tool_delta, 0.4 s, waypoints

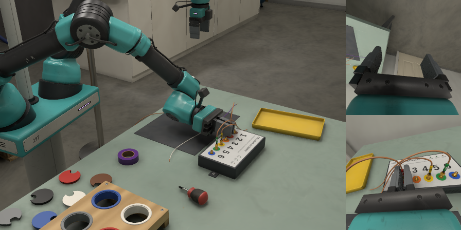R 160 621 1072, 82 12 -56, -56 0 -83, 7. L 100 482 1625, 0 100 0, 43 0 90, 94. Camera 684, -1 47 88, 100 2 0

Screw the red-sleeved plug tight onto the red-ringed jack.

R499498498442499508515 L500499500
